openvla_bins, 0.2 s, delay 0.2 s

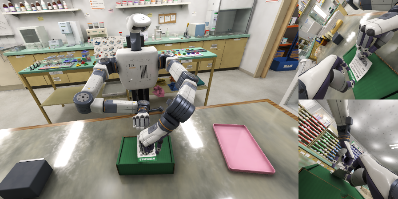R -17 162 601, 4 87 -50, -4 -50 -87, 0, tips 16 42 123, 17 51 126, 6 44 63, -10 43 56, -22 42 51. L 6 204 536, 5 91 42, 100 -5 -2, 20, tips 15 -22 125, 15 -72 126, 6 -43 74, -10 -40 67, -21 -39 59. Base. Camera 569, -5 -84 -53

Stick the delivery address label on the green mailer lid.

128 128 128 128 128 128 0 128 128 128 128 128 128 128 128 128 128 128 128 128 128 128 128 128 128 128 128 128 55 128 128 128 128 128 128 128 128 128 128 128 128 128 128 128 128 128 128
